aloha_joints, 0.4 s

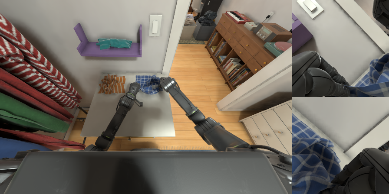R joints 28 17 -38 89 2 -67 44, 593 -99 889, 13 0 -99, 99 -6 13, 0, tips 12 31 105, 18 41 105, 4 40 106, -11 38 102, -24 40 92. L joints 4 6 -24 96 -17 -24 24, 566 67 902, 61 -17 -77, -75 20 -64, 0, tips 12 -34 106, 17 -44 106, 3 -40 107, -11 -38 102, -23 -40 92. Torso joints 808. Base. Head 0 57. Camera 123 27 1467, 54 -1 -84, 0 -100 2
[0.079, 0.102, -0.421, 1.681, -0.305, -0.415, 0.424, 0.00, 0.012, -0.034, 0.106, 0.017, -0.044, 0.106, 0.003, -0.040, 0.107, -0.011, -0.038, 0.102, -0.023, -0.040, 0.092, 0.483, 0.302, -0.661, 1.561, 0.027, -1.165, 0.766, 0.00, 0.012, 0.031, 0.105, 0.018, 0.041, 0.105, 0.004, 0.040, 0.106, -0.011, 0.038, 0.102, -0.024, 0.040, 0.092, 0.808, 0.000, 0.000, 0.000, 0.001, 1.000]

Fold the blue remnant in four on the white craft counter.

[0.133, 0.161, -0.492, 1.858, -0.263, -0.663, 0.451, 0.00, 0.014, -0.052, 0.100, 0.016, -0.032, 0.102, 0.004, -0.034, 0.104, -0.011, -0.039, 0.102, -0.023, -0.041, 0.092, 0.426, 0.469, -0.638, 1.840, 0.085, -1.129, 0.726, 0.00, 0.014, 0.047, 0.100, 0.017, 0.034, 0.102, 0.004, 0.036, 0.104, -0.011, 0.039, 0.102, -0.023, 0.041, 0.092, 0.809, 0.000, 0.000, 0.000, 0.001, 0.999]
